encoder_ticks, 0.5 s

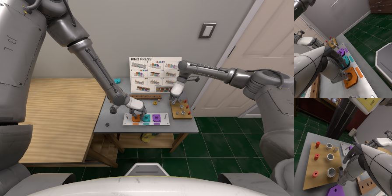R joints 67 51 -71 91 119 -85 -98, 565 -202 53, 0 0 -100, -83 57 1, 15, tips 16 29 122, 18 73 123, 7 47 80, -11 43 71. L joints 117 30 -142 130 132 19 -37, 447 54 56, 1 1 -100, 0 100 1, 16, tips 16 -34 134, 26 -67 136, 7 -67 136, -11 -43 71. Torso joints 713. Base. Head 0 50. Camera 131 -2 608, 64 0 -77, 0 -100 0
2806,2629,1235,3080,3396,1082,935,15,16,29,122,18,73,123,7,47,80,-11,43,71,3374,2393,433,3523,3550,2266,1627,16,16,-34,134,26,-67,136,7,-67,136,-11,-43,71,713,0,0,2048,2047,2614

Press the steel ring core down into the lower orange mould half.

2806,2626,1237,3070,3399,1080,932,15,16,29,122,17,73,123,7,47,80,-11,43,70,3339,2390,432,3502,3536,2270,1621,16,15,-34,135,26,-66,135,7,-66,136,-11,-44,71,711,0,0,2048,2047,2614
